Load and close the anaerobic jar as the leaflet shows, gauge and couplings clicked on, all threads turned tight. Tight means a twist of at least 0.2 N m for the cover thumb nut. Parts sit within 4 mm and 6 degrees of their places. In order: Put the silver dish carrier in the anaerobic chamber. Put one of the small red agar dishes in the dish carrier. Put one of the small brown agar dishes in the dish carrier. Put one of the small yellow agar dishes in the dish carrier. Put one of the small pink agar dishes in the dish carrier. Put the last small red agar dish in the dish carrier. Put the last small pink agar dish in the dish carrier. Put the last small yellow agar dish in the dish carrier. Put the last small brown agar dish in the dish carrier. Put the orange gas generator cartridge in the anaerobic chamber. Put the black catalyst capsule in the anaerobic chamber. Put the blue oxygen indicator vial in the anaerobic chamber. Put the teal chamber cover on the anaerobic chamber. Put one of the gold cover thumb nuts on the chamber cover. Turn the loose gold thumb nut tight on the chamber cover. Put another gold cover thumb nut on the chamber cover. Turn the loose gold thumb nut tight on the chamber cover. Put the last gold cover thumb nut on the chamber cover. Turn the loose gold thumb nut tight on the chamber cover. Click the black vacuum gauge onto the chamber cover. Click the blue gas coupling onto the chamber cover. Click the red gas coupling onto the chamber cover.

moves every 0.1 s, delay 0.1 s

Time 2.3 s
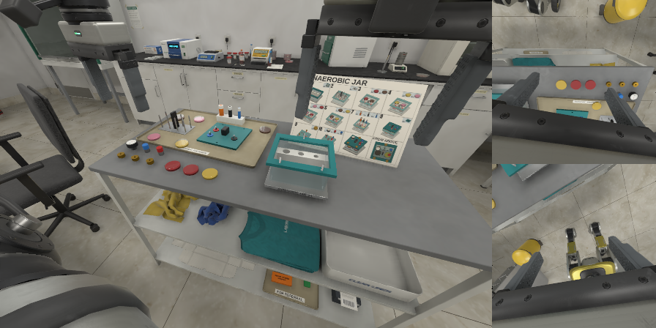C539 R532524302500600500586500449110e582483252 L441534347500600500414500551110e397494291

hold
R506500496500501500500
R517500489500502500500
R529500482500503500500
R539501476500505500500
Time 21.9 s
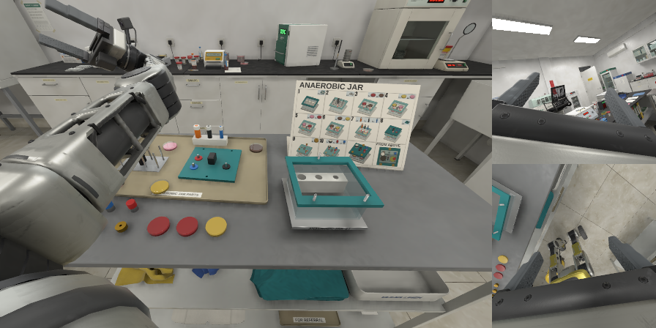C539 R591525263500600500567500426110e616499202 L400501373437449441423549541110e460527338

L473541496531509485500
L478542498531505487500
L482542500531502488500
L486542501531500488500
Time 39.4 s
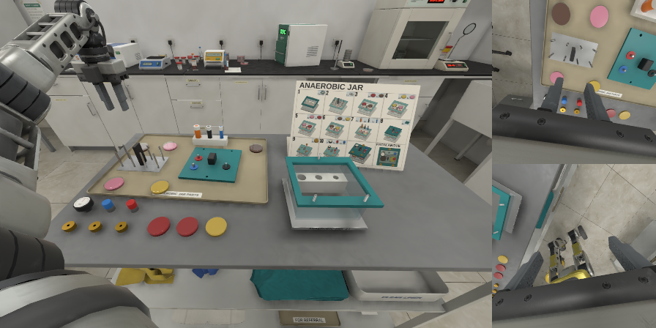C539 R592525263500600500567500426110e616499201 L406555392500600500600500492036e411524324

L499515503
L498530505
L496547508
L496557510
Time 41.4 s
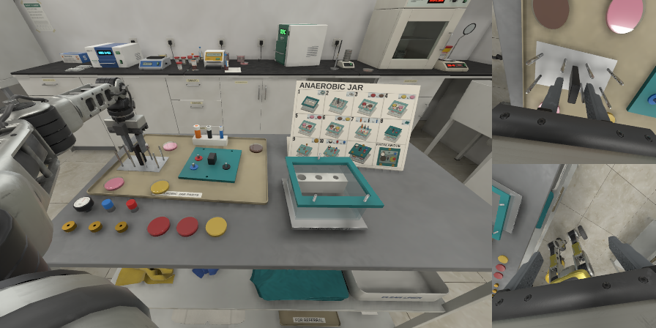C539 R592525263500600500567500426110e616499201 L404596397500600500600500492036e413538325

hold
hold
L500500500500500500464
hold
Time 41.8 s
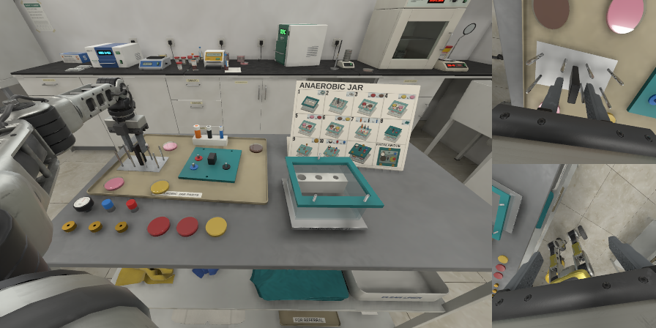C539 R592525263500600500567500426110e616499201 L404596397499600500600501492036e413538325

hold
hold
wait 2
L501490500
L504480499
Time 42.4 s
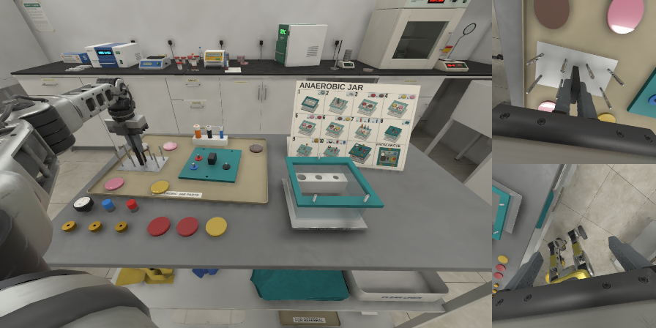C539 R592525263500600500567500426110e616499201 L404596397500600500600500492012e413538325

L517475494
L532476489500499500500e483490488
L546478485
L554480481500499499500
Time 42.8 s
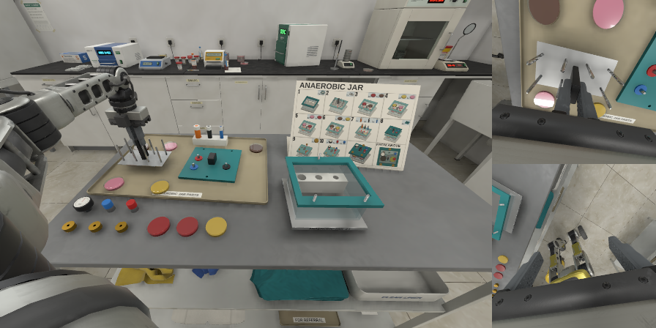C539 R592525263500600500567500426110e616499201 L409588395499600500600501492012e408534322

L557481480
L558482481
L560483481
L560484481500499500500
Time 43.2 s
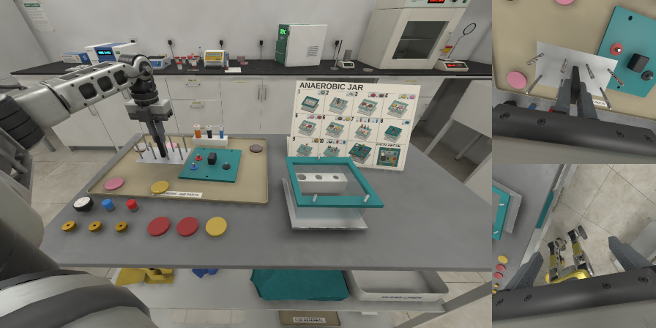C539 R592525263500600500567500426110e616499202 L435579386499600500600501493012e406533320

L559484481
L559485481e520495514
L559486481499499499500e523493515
L559487480
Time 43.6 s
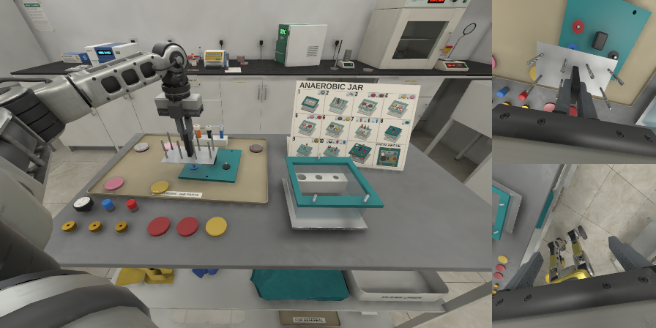C539 R592525263500600500567500426110e616499201 L458573378499600501600501494012e413531325

L559487481
L559488481500499500500
L559488480
L559489479
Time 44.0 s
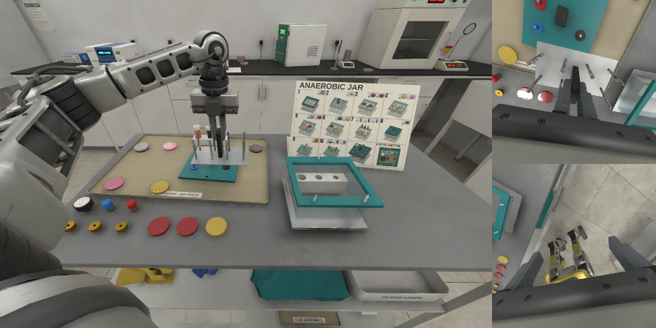C539 R592525263500600500567500426110e616499201 L483568369500600500600500495012e427529333

L559489479500499499500
L559490480
L559491480
L559492479e550484500
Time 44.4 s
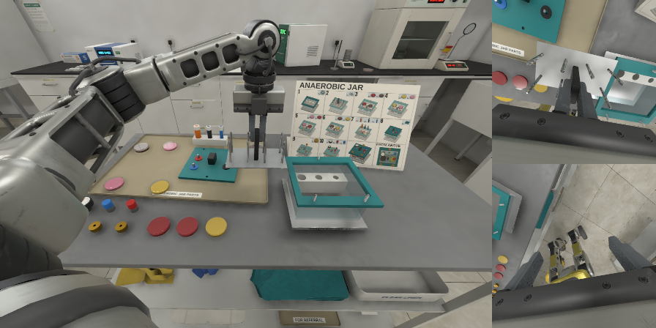C539 R592525263500600500567500426110e616499201 L512563359500600500600500497012e446527337

L559493479501499500500e550480495
L559494480e553486491
L558498480e555494488
L555502481e552497484
